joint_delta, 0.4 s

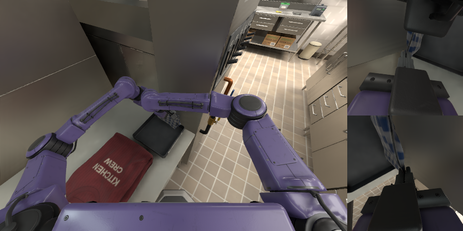R joints 93 2 80 80 -69 -125 66, 540 7 180, 38 -41 -83, 70 -46 54, 7. L joints 62 42 122 97 -83 -82 -56, 602 114 195, 36 -44 -82, -70 46 -55, 2. Torso joints 825. Base. Head 0 52. Camera 125 0 684, 62 0 -79, 0 -100 0

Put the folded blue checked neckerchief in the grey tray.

R480473481519499502554501 L437564515573478535492501 T501 B500500500
